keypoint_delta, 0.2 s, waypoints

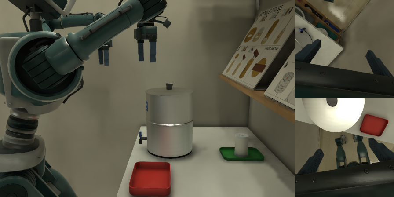R -5 44 994, 0 100 0, 38 0 -93, 110. L -224 72 1274, 0 100 0, -38 0 93, 110. Base. Camera 448, 0 20 98, 100 2 0

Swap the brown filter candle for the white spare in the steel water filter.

R500500499500499501500500501 L500500499500499501500500501 B511503521
